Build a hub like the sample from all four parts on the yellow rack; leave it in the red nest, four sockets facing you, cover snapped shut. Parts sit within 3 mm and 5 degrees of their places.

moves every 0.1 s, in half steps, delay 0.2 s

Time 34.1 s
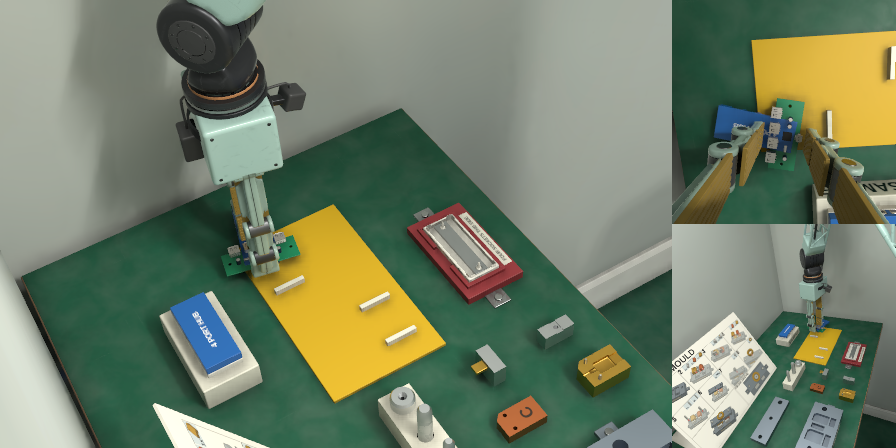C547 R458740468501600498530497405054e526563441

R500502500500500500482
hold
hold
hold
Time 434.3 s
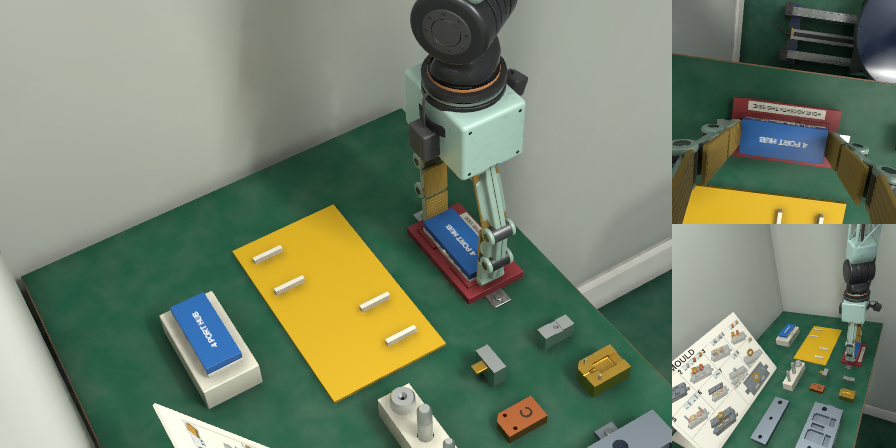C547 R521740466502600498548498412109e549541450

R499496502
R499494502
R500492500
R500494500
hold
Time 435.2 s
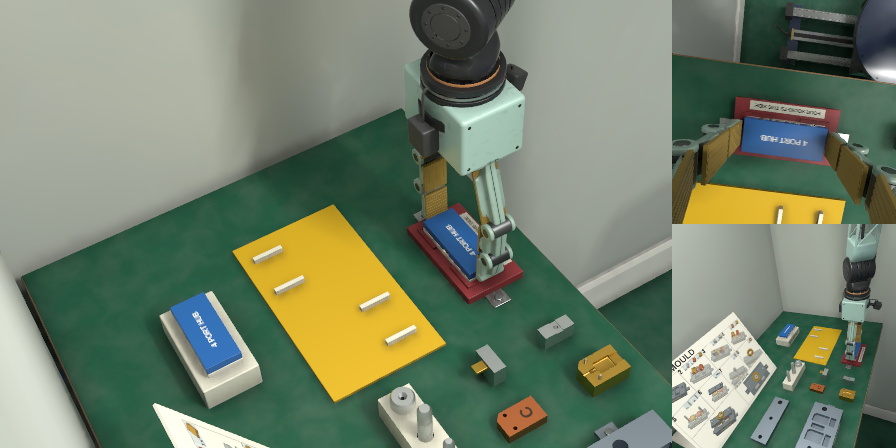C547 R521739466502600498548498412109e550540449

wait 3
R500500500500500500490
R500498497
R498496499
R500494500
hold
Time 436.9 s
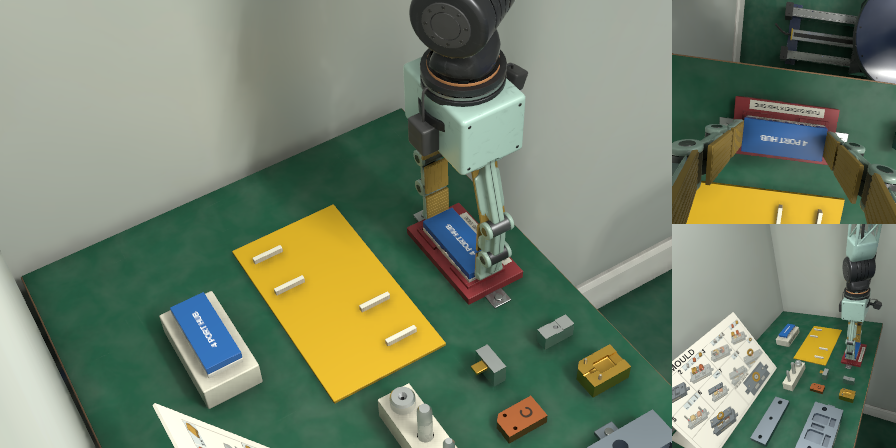C547 R521739466502600498548498412103e550540449

hold
hold
R500504500500500500514
R500504500500500500511
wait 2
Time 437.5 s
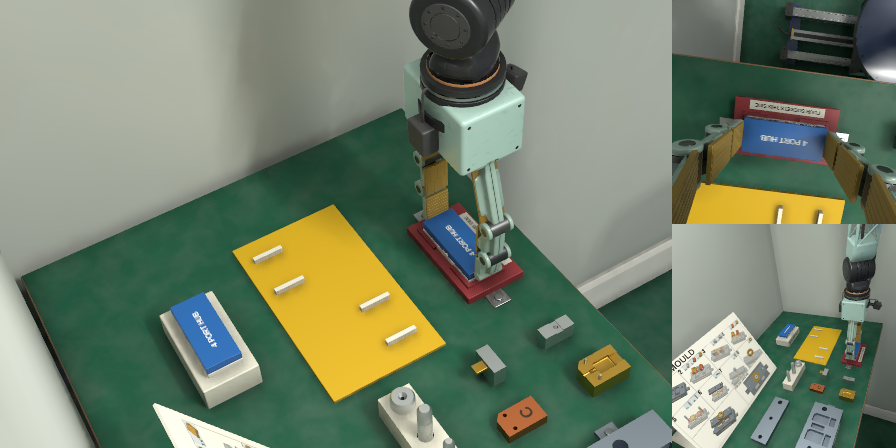C547 R521739466502600498548498412104e550540449

R500498500
R500494500
R500486500500500500508
R501478498
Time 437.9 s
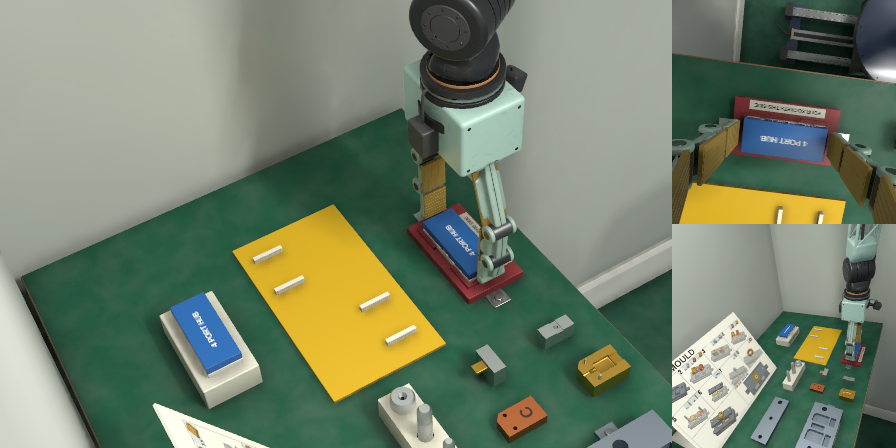C547 R521739466502600498548498412114e550540449

R500470500500500500515
R502464501
R505460506501500498508
R512456514
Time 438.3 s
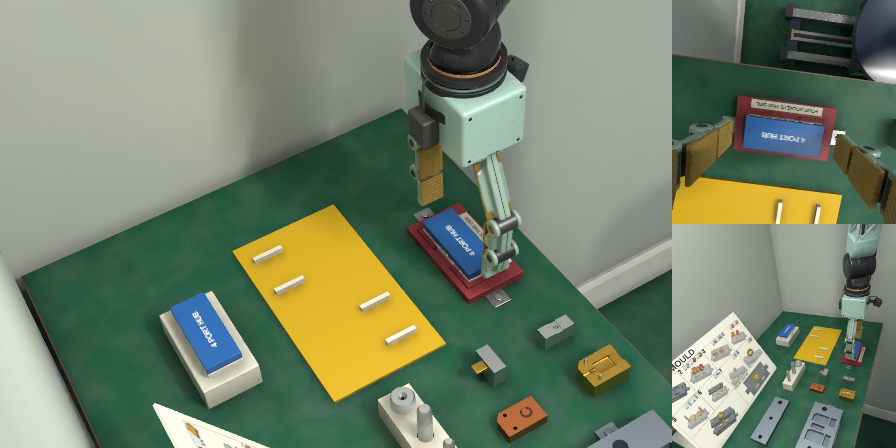C547 R521733466501600498548498412129e554535447

R520456520500500500507
R529460524
R536464529498500499507
R536466532
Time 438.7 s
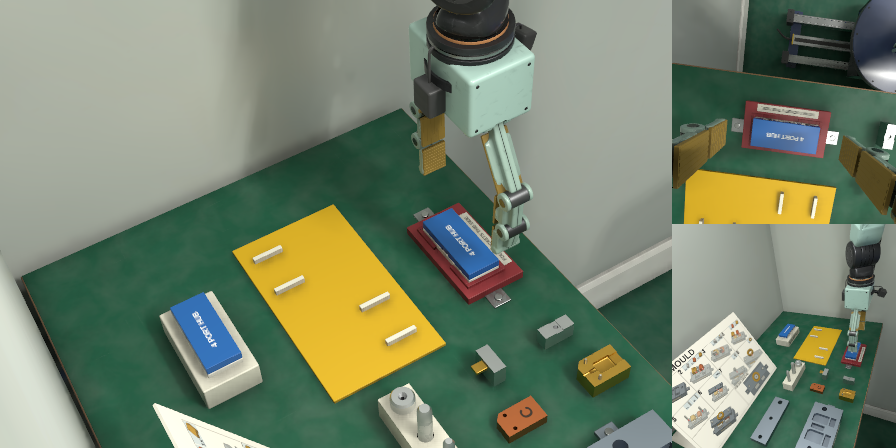C547 R525724469501600499548499412145e563528446

R536468532501500498507
R535468530
R531468528501500498507
R526472529
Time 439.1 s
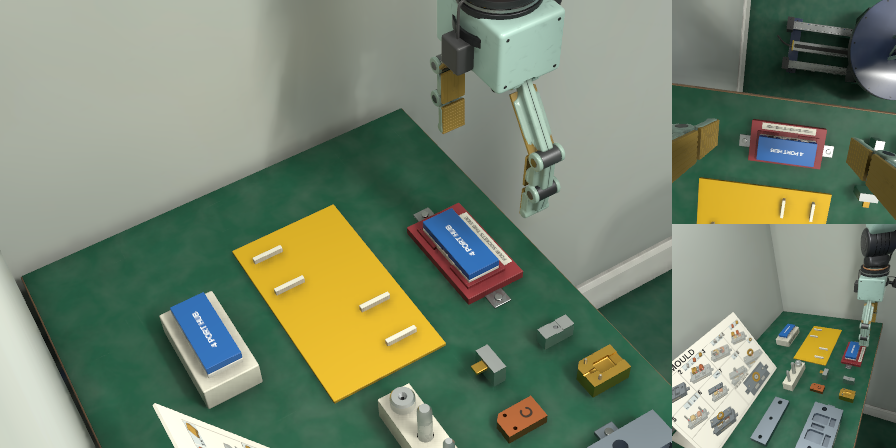C547 R533716476501600499548499412160e573522448

R521476525500500497506
R519482521
R515486513
R510490507
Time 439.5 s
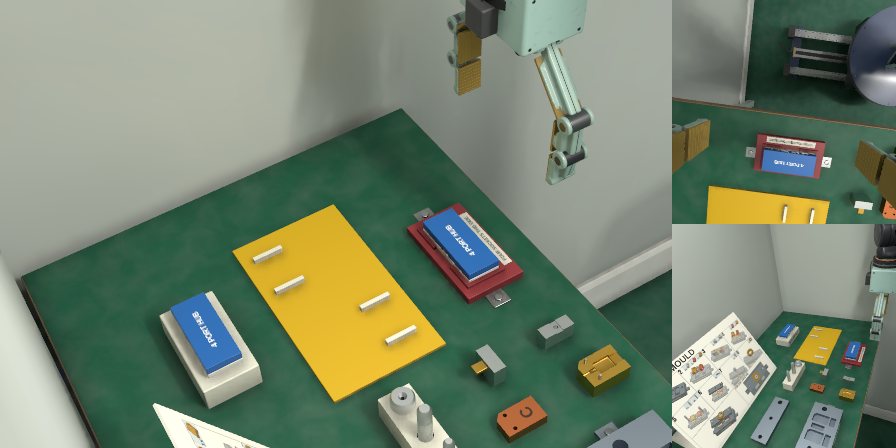C547 R538710482501600498548498412176e580519450

R506494505
hold
R500500500501500498500
hold
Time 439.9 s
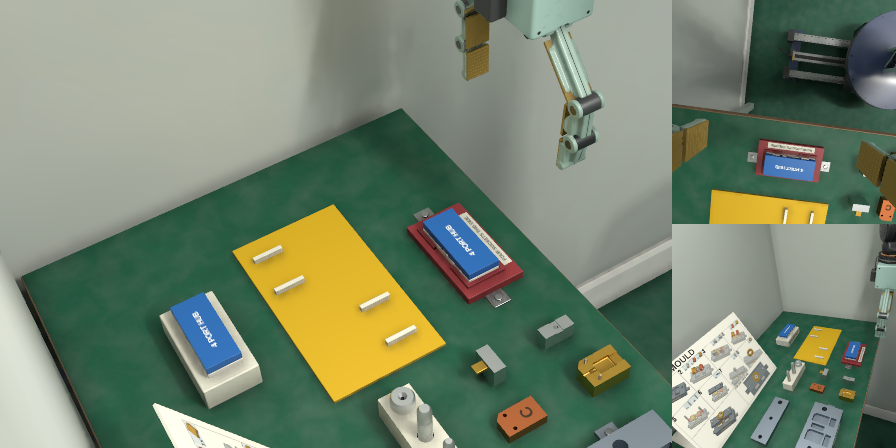C547 R540708483501600498548498412176e581518449

hold
hold
hold
hold
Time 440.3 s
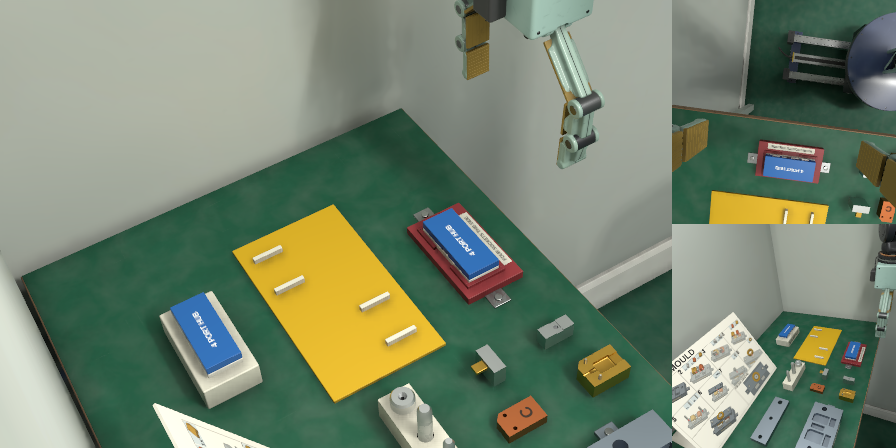C547 R540708483502600499548498412176e581518449

hold
hold
hold
hold
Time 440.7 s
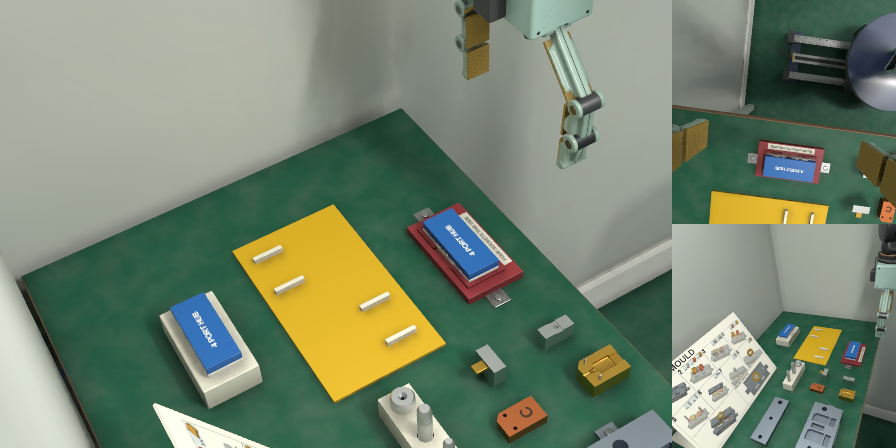C547 R540709483502600499548498412176e581518449

hold
hold
hold
hold
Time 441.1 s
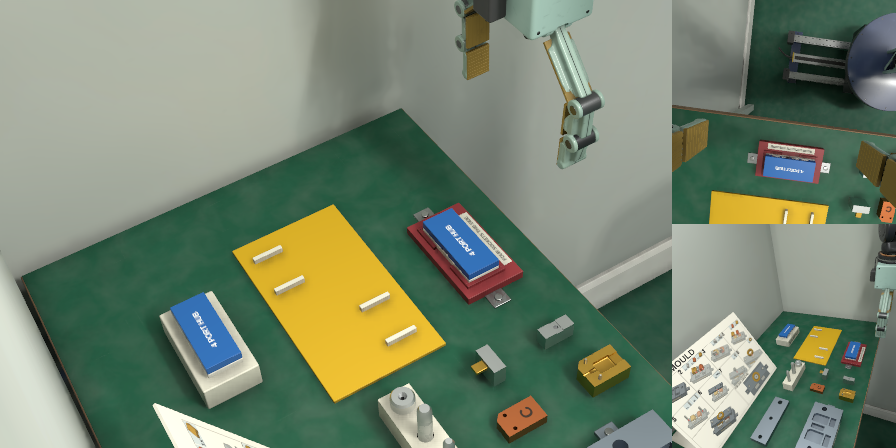C547 R540709483502600499548498412176e581518449

done
